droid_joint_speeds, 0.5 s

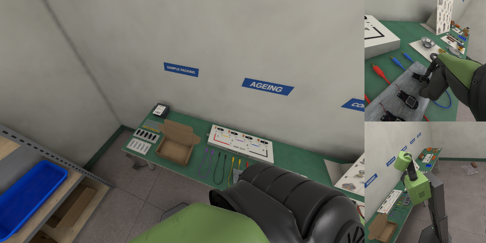R joints -44 42 76 -51 147, 48 -577 19, 15 -9 -98, -48 -88 1, 8, tips 19 30 106, 18 62 108, 7 44 68, -10 41 60. Torso joints 906. Base. Camera 119 -33 856, 57 -28 -77, -44 -90 0

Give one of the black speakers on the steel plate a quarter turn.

[-0.08, 0.06, 0.01, 0.18, -0.15, 0.95, 0.000, 0.000, 0.000, 0.000, 0.000, 0.000, 0.000, 0.000, 0.000, 0.000, 0.000, 0.000, 0.000, 0.000, 0.000, 0.000]
